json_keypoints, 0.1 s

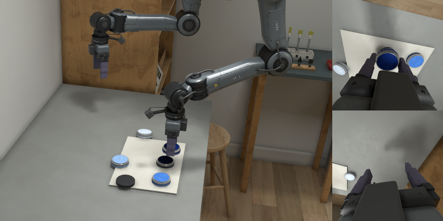R 400 -294 186, 0 0 -100, 0 -100 0, 94. L 279 197 82, 0 0 -100, 49 87 0, 63. Base. Camera 942 1571 1009, -37 -81 -46, -92 38 7
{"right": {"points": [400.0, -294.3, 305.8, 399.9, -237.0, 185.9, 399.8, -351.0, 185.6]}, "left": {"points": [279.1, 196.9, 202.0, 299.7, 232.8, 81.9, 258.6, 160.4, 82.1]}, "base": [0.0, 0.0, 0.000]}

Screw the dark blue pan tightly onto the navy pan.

{"right": {"points": [399.8, -294.6, 305.8, 399.7, -237.2, 186.0, 399.7, -351.2, 185.6]}, "left": {"points": [282.3, 195.3, 198.0, 300.2, 226.3, 77.9, 264.5, 163.7, 78.1]}, "base": [-0.2, -0.1, 0.000]}
